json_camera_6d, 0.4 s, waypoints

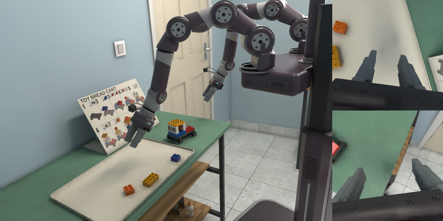R 233 -79 1520, -50 81 29, 6 -30 95, 94. L -145 129 1076, -49 87 4, -54 -34 77, 45. Base. Camera 611, -9 -93 -35
{"right": {"position": [0.233, -0.079, 1.520], "rotation": [-0.862, -0.495, -0.108, 0.056, -0.305, 0.951], "gripper": 0.094}, "left": {"position": [-0.145, 0.129, 1.076], "rotation": [-0.682, -0.352, -0.641, -0.545, -0.340, 0.767], "gripper": 0.045}, "base": [0.000, 0.000, 0.000]}

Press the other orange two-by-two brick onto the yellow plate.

{"right": {"position": [0.233, -0.079, 1.520], "rotation": [-0.862, -0.495, -0.108, 0.056, -0.305, 0.951], "gripper": 0.094}, "left": {"position": [-0.127, 0.222, 0.939], "rotation": [-0.710, -0.424, -0.562, -0.491, -0.275, 0.827], "gripper": 0.045}, "base": [0.000, 0.000, 0.000]}
